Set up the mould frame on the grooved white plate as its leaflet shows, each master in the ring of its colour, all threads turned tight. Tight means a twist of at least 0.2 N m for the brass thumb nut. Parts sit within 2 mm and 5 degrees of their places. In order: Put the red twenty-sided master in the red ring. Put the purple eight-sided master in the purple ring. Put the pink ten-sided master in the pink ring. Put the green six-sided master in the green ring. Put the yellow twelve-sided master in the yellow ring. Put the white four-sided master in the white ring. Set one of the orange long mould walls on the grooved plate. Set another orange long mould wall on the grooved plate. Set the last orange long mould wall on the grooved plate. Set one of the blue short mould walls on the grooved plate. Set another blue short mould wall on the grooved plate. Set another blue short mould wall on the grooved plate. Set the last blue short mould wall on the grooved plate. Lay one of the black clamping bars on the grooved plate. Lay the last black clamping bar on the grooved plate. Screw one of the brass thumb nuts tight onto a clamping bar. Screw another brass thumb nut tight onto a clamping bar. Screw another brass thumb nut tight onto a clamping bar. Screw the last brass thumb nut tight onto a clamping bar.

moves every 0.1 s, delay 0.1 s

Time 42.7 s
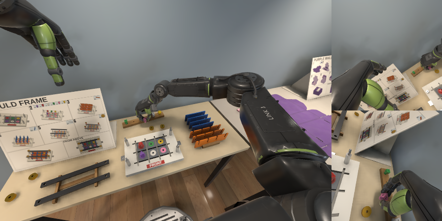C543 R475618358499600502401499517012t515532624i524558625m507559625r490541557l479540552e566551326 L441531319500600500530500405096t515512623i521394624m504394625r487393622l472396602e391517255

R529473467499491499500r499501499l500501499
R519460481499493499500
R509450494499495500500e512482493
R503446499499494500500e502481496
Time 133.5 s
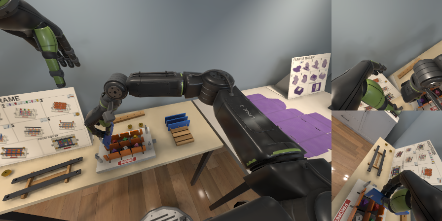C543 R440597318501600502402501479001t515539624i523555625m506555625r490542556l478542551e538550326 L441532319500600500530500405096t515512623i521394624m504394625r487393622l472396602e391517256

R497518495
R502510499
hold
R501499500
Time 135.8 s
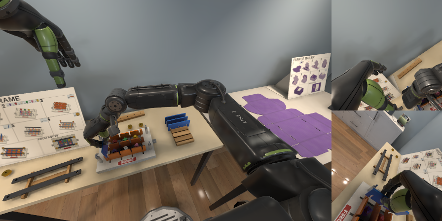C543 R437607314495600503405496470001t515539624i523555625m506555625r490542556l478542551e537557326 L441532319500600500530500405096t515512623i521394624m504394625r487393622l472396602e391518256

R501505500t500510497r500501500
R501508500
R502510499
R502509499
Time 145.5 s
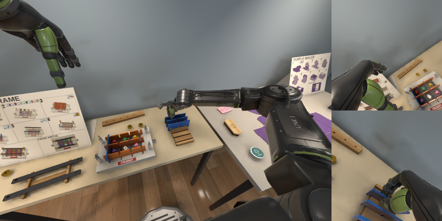C543 R510623370499600500471500596001t515539624i524555625m506555625r490540563l479539557e588558319 L441532319500600500530500405096t515512623i521394624m504394625r487393622l472396602e391518256

R500488499r500500497
R499479499
R498470497500498499500r500501497l500500498e499485500
R490464491500493499500e499482500
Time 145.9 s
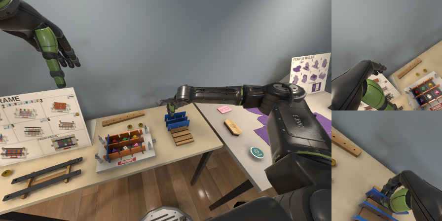C543 R510616369499600500471500596001t515539624i524555625m506555625r490540560l479539554e588556319 L441532319500600500530500405096t515512623i521394624m504394625r487393622l472396602e391518256

R482464485500487500500e498483500
R477474480500483500500r500501498l500501499e496488501
R475485478500482500500e492494503
R474489478500482500500e490495504
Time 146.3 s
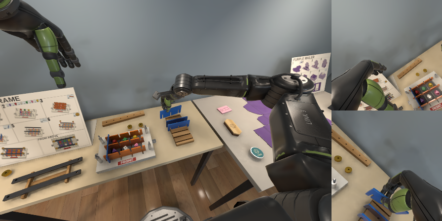C543 R502604363500600500452500588001t515539624i524555625m506555625r490541558l479540552e588549319 L441532319500600500530500405096t515512623i521394624m504394625r487393622l472396602e391518256

R474489478500481500500r499501499l500501499
R474491477500481500500
R474492477500481500500
R474492477500481500500
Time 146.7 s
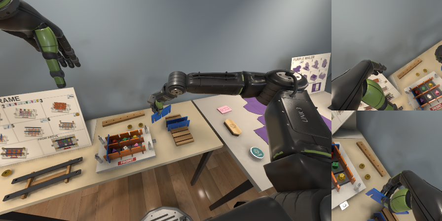C543 R490600353501600500429500570001t515539624i524555625m506555625r490542557l478541551e583547321 L441532319500600500530500405096t515512623i521394624m504394625r487393622l472396602e391518256

R474493478500481500500
R474495478500481500500
R474495478500481501500e483498505
R475496478500481500500
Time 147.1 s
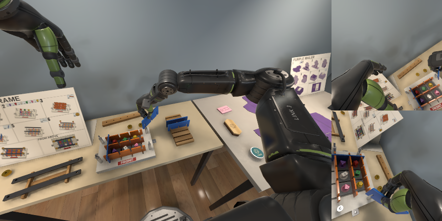C543 R478598343501600501412500547001t515539624i524555625m506555625r490542557l478541551e577547323 L441532319500600500530500405096t515512623i521394624m504394625r487393622l472396602e391518256

R475496477501481500500
R474498477500482500500
R474499478500482500500
R475499478500481500500
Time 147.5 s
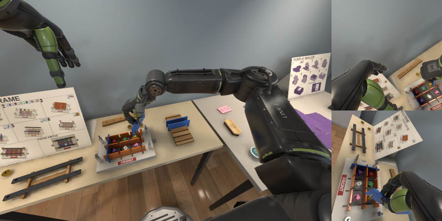C543 R467597334501600501402501519001t515539624i524555625m506555625r490542557l478541551e567547326 L441532319500600500530500405096t515512623i521394624m504394625r487393622l472396602e391517256

R475500477500481500500
R475500477500481501500e474503502
R475501478501481501500e472504501
R477507479501483500500
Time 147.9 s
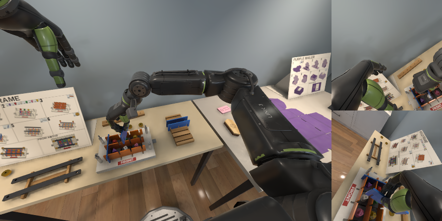C543 R455597324500600502401500490001t515539624i524555625m506555625r490542557l478541551e556548327 L441532319500600500530500405096t515512623i521394624m504394625r487393622l472396602e391517256

R480513481500485500500
R488517489500490500500
R496517496
R501511499
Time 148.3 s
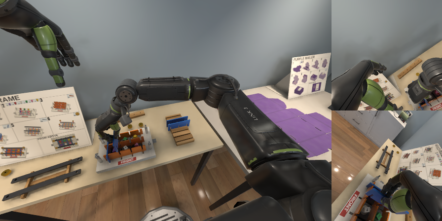C543 R448603318501600503404501471001t515539624i524555625m506555625r490542557l478541551e546553327 L441532319500600500530500405096t515512623i521394624m504394625r487393622l472396602e392517256

hold
hold
hold
hold
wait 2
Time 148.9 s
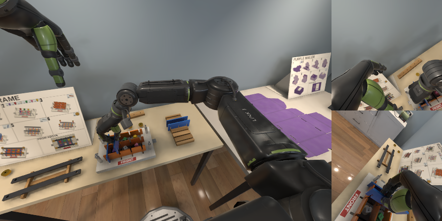C543 R448605318500600503404501472001t515539624i524555625m506555625r490542557l478541551e545555327 L441532319500600500530500405096t515512623i521394624m504394625r487393622l472396602e392517256

R502499500
hold
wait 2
R502500498503500502500
R502501497505499504500
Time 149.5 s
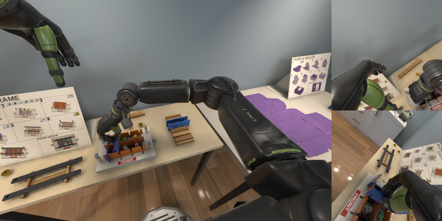C543 R448605318500600503404501472001t515539624i524555625m506555625r490542557l478541551e546555327 L441532319500600500530500405096t515512623i521394624m504394625r487393622l472396602e392517256

R502501497
hold
R501501499
hold
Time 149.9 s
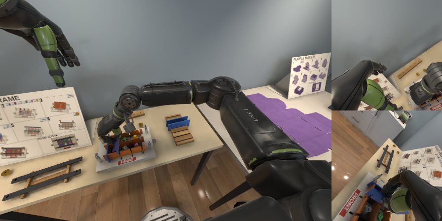C543 R448606318497600507404499471001t515539624i524555625m506555625r490542557l478541551e547555327 L441532319500600500530500405096t515512623i521394624m504394625r487393622l472396602e391517256

R501502499
R501503499i498494498m500495498r500501499l500501499
R501504499
R501504500
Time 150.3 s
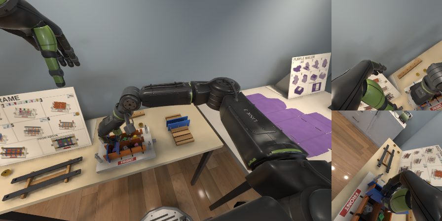C543 R449607318497600507404499471001t515539624i524555625m506555625r490542556l478541551e547556327 L441532319500600500530500405096t515512623i521394624m504394625r487393622l472396602e392517256

R501508499
R501510499
R501509499
R501506500
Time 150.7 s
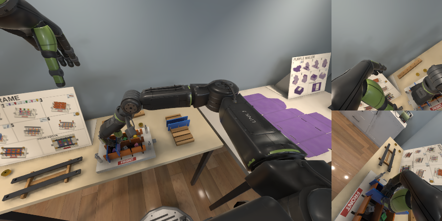C543 R449611318497600507404499471001t515539624i523555625m506555625r490543556l478542551e547558327 L441532319500600500530500405096t515512623i521394624m504394625r487393622l472396602e392517256

hold
hold
hold
R501499499
R501500499
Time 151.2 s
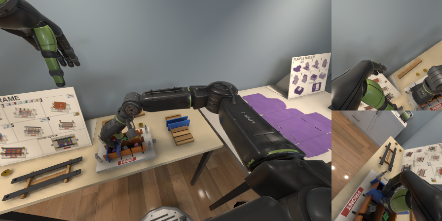C543 R449613318497600507404499471001t515539624i523555625m506555625r490543556l478542551e547559327 L441532319500600500530500405096t515512623i521394624m504394625r487393622l472396602e392517256

R501501499
R501501499
R500502499e500498500
R500503499
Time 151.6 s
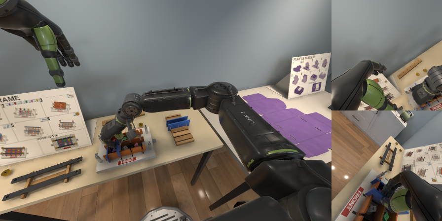C543 R449614318497600507404499471001t515539624i523555625m506555625r490543556l478542551e547560327 L441532319500600500530500405096t515512623i521394624m504394625r487393622l472396602e391517256

R501505500
R501508499
R501506499
R501503499
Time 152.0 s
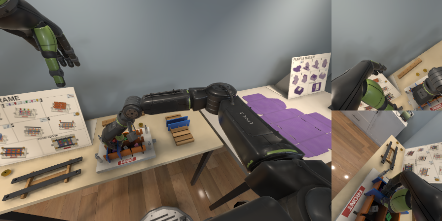C543 R448617318497600507404499471001t515539624i523555625m506555625r490543556l478542551e547560327 L441532319500600500530500405096t515512623i521394624m504394625r487393622l472396602e391517256

R501502500
R501503499
R501504499499500500500
R501504500
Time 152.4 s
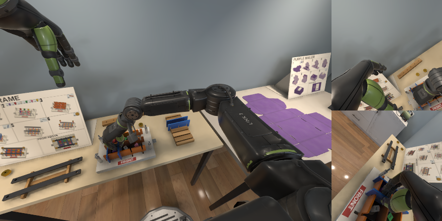C543 R448619318497600507404499471001t515539624i523555625m506555625r490543556l478542551e547562327 L441532319500600500530500405096t515512623i521394624m504394625r487393622l472396602e391517256

R501504500499500500500
R501504500
R501502500499500500500
R501500499
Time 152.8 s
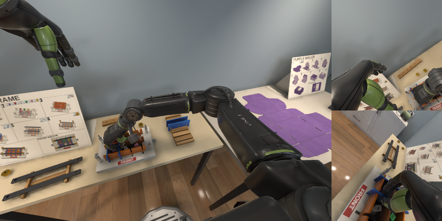C543 R448621318497600505404499471001t515539624i523555625m506555625r490543556l478542551e547563327 L441532319500600500530500405096t515512623i521394624m504394625r487393622l472396602e391517256

hold
R501499499
Rt500508497i500496498m500496498
Rt500503499i500499499m500499499
Rt500499500i500501500m500501500
Rt500497500i500503500m500503500
Rt500496500i500504500m500504500
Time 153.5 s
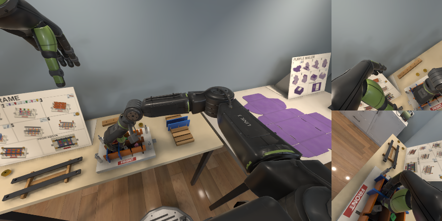C543 R448621318497600505404499471002t514538624i523556625m506556625r490543556l478542551e547564327 L441532319500600500530500405096t515512623i521394624m504394625r487393622l472396602e391517256

hold
Rr500499504l501498503
Rt501499500m500501500l500499503
R501498499t501499500r500498507l501498506
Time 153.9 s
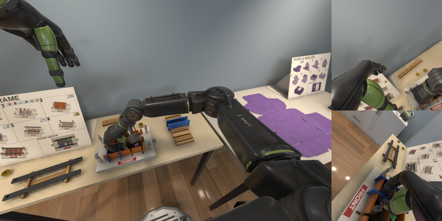C543 R448621318497600504404499471010t514534624i523559625m506560625r490543557l478541551e547564327 L441532319500600500530500405096t515512623i521394624m504394625r487393622l472396602e391517256

R501492499l500499503
R502483500r500501503
R508476505500505500500r500500502l500500502
R514474510500510500500r500500502
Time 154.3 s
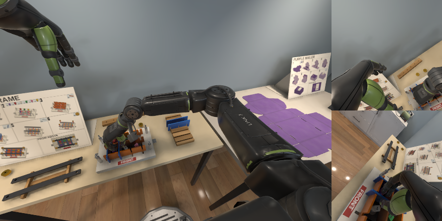C543 R449618318497600504404499471011t515534624i523560625m506560625r490541563l478540556e547562327 L441532319500600500530500405096t515512623i521394624m504394625r487393622l472396602e392517256

R521482513499514500500r500499503e523484501
R525492515499516500500r500499501l501500502e526487500
R526497517499517500500r500499501
R526498517499518500500
